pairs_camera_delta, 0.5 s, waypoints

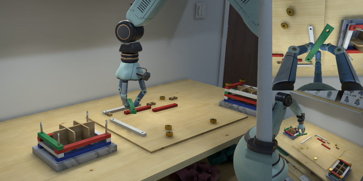R -22 44 1220, 0 96 28, -99 4 -14, 18, tips 0 -20 148, 12 9 145, -12 9 145. Base. Camera 514, 1 -96 -28

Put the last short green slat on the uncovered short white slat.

position x=-111 y=+21 z=-107 rotation rx=+0.4 ry=-30.5 rz=-8.8 grip=-15 thumb thumb_x=+0 thumb_y=+7 thumb_z=-3 index index_x=-2 index_y=-4 index_z=-1 middle middle_x=+2 middle_y=-4 middle_z=-1
